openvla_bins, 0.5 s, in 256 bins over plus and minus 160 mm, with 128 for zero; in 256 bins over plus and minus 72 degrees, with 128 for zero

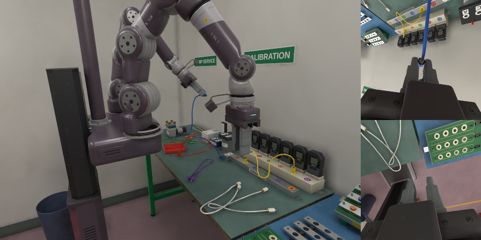R 174 81 595, 6 97 25, 32 22 -92, 23. L 114 -140 1069, 71 70 0, 26 -26 93, 13. Base. Camera 533, -5 -97 -25

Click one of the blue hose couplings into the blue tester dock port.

128 128 128 128 128 128 61 129 122 126 128 127 128 0 128 128 128
